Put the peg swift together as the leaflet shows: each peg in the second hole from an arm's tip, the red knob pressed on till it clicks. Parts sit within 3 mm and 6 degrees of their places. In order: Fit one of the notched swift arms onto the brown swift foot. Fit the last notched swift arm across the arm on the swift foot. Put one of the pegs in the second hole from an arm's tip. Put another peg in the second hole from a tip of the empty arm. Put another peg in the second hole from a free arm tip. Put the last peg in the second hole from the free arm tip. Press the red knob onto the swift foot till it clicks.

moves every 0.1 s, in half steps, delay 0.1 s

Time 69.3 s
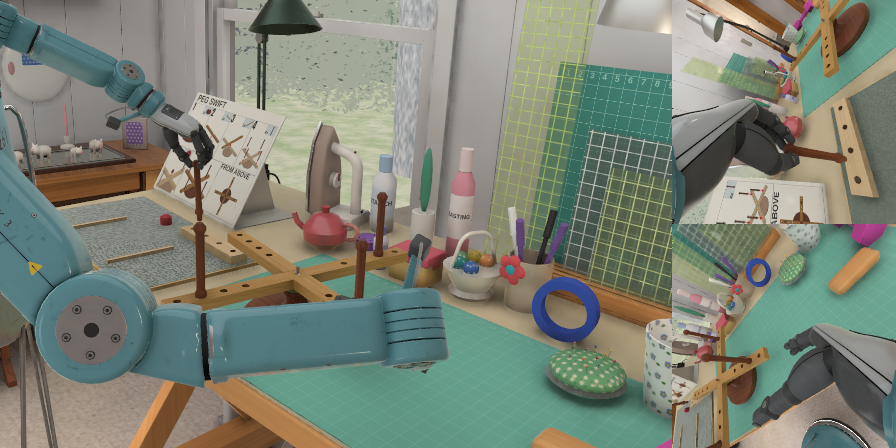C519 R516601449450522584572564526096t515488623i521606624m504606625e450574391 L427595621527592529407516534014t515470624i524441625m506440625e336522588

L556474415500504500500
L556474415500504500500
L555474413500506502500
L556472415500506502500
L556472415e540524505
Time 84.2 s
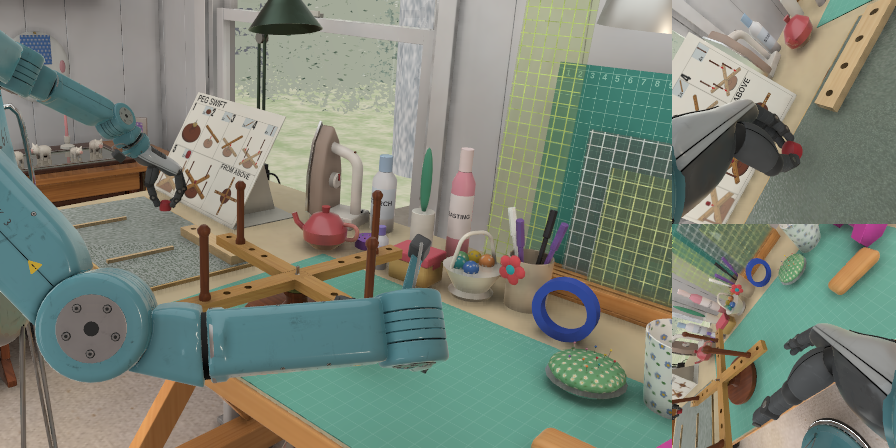C519 R516601449450522584572564526096t515488623i521606624m504606625e450573391 L402626651495599512406500466019t515471624i524437625m506436625e348544586

hold
hold
L507490493
L513478481500502500500t502483495m500508497
L523458467500504500500i499508498
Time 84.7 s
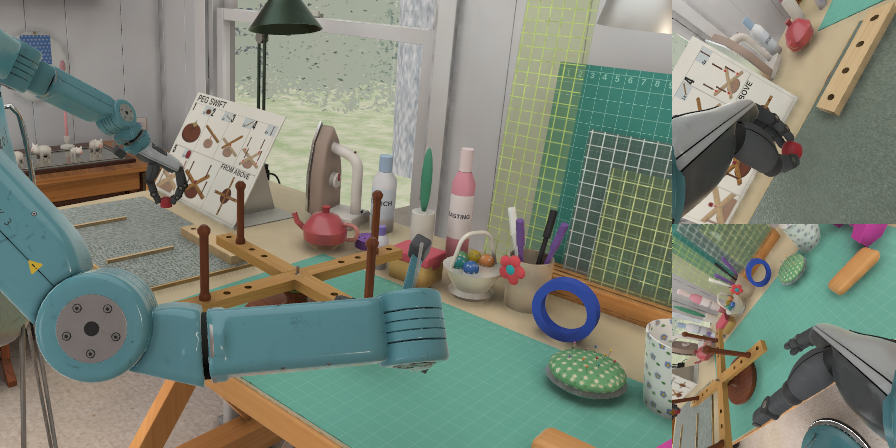C519 R516601449450522584572564526096t515488623i521606624m504606625e450573391 L403624649495599512406500466019t515471624i524437625m506435625e346542587

L531444456500506500500
L537432445500506500500t502481495i498509498m500509497
L542428440498506500500t502481494i498509497
L543424437498506498500
L543424437498506498500
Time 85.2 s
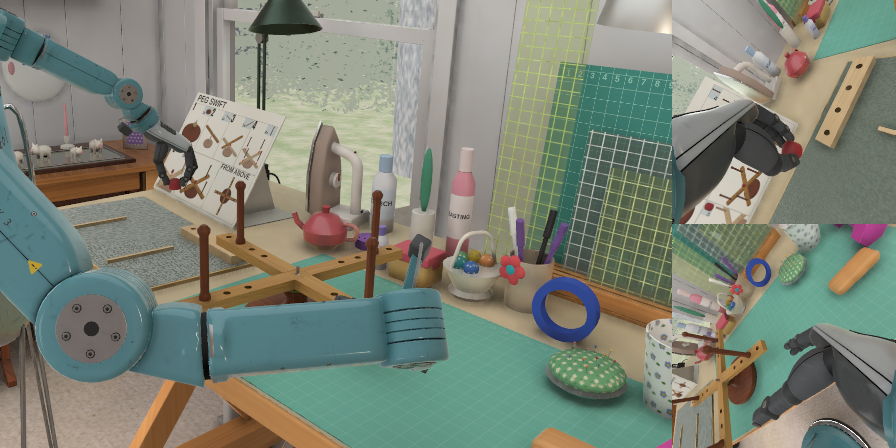C519 R516601449450522584572564526096t515488623i521606624m504606625e450573391 L412608636496599512404499471019t515470624i524437625m507435625e339528589

L543424437498506498500
L545424437498506500500
L543424437500506500500
L543426437500506500500
L545430437498506500500
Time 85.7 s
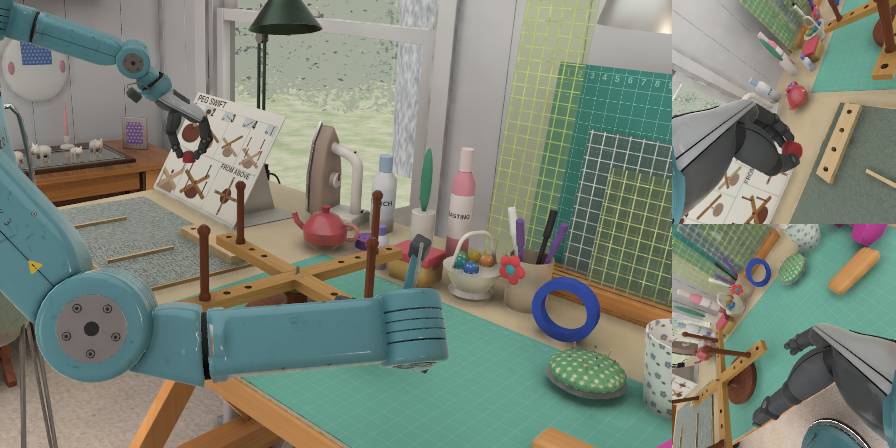C519 R516601449450522584572564526096t515488623i521606624m504606625e450573391 L423588619497599512403500476019t515470624i524437625m507435625e335520588

L547440435498508500500
L552458428498508500500
L555474421498508498500
L560488416500510498500
L562496414500510500500e558540506
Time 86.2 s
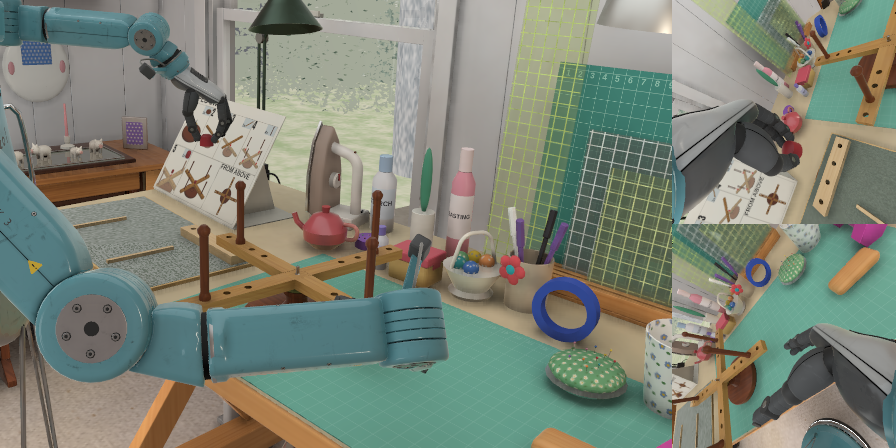C519 R516601449450522584572564526096t515488623i521606624m504606625e450573391 L437575600498599511401500483019t515470624i524437625m507435625e341524589

L561500412498510500500
L561500412500510500500
L561500412500508500500
L562500414500508498500
L562500414498510498500
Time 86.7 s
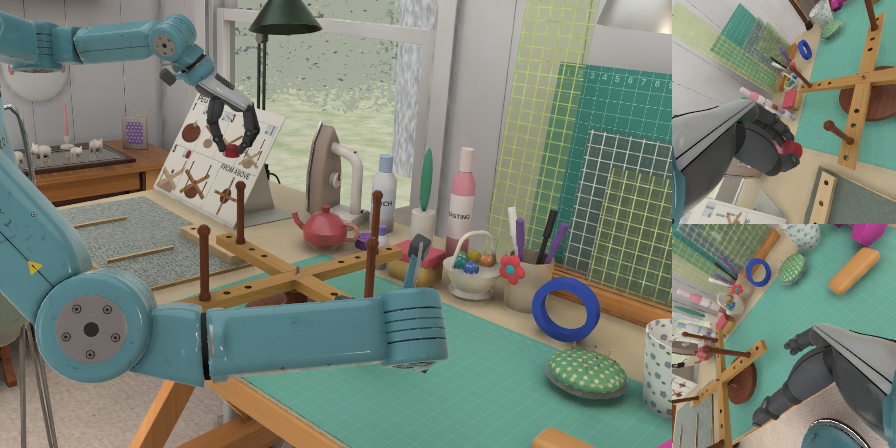C519 R515601449450522584572564526096t515488623i521606624m504606625e450574391 L453575577499599511400500491019t515470624i524437625m507435625e358535589

L561500412498510500500
L560506414500508500500
L558514418500508500500
L553532423500508500500
L550548428500508498500e557528465
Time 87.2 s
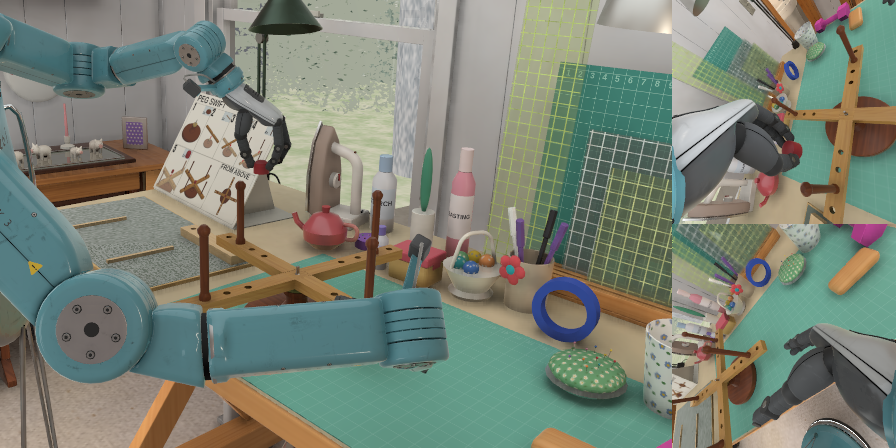C519 R516601449450522584572564526096t515488623i521606624m504606625e450574391 L469577554500599511400500500019t515470624i524437625m507435625e380544583

L545564433500508498500
L543570437500506498500
L544576439500506500500
L542574441500506500500
L533568449500506498500
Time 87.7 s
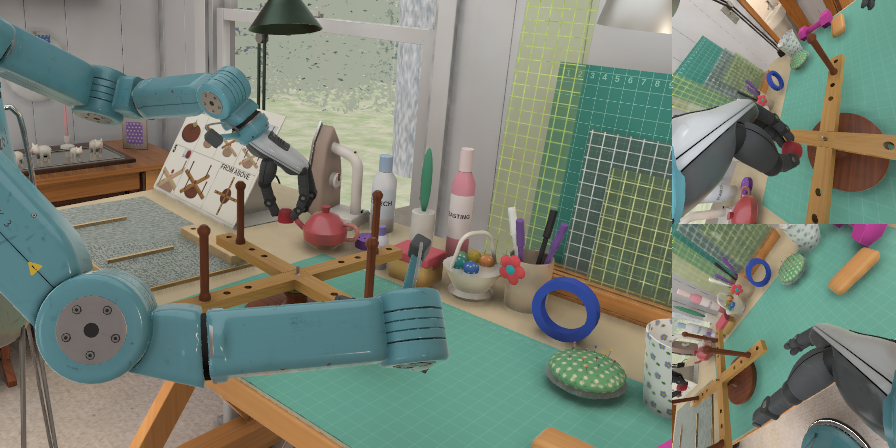C519 R516601449450522584572564526096t515488623i521606624m504606625e450574391 L482595537500599511400500506019t515470624i524437625m507435625e394553572

L526558463500504498500
L514546477
L508532488
L504520497500502498500t503481494m499510496
L500512500
